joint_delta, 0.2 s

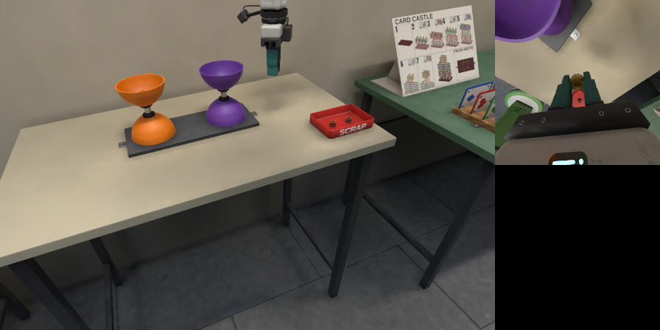R joints 56 74 -94 100 -107 89 -7, 773 -25 154, 0 0 -100, 79 -61 0, 24. Torso joints 547. Base. Camera 20 346 461, 74 -27 -61, -38 -93 -5

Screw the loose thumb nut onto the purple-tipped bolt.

R451532532495537524492476 B500500500
